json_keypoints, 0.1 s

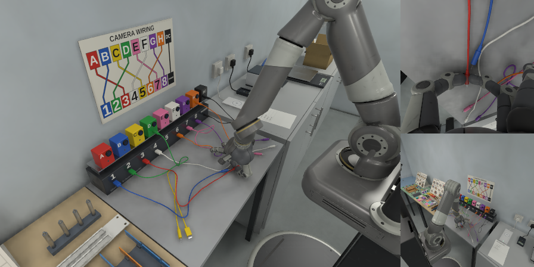R 418 150 859, 19 -16 -97, 97 -11 21, 4, tips 0 -14 157, 30 120 160, 0 13 160, -30 118 163. Base. Camera 1 725 1558, 59 -54 -60, -67 -75 1
{"arm": {"points": [395.1, 169.6, 975.6, 406.8, 151.5, 856.9, 429.7, 148.8, 862.0], "thumb": [0.0, -14.3, 157.5], "index": [30.3, 120.5, 160.4], "middle": [0.0, 12.6, 160.0], "ring": [-30.3, 117.9, 162.9]}, "base": [0.0, 0.0, 0.000]}

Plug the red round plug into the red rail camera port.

{"arm": {"points": [394.6, 169.9, 986.4, 408.6, 151.4, 868.2, 428.0, 149.1, 872.5], "thumb": [0.0, -10.0, 155.2], "index": [30.3, 112.5, 166.4], "middle": [0.0, 3.6, 155.9], "ring": [-30.3, 115.9, 164.9]}, "base": [0.1, 0.0, 0.000]}
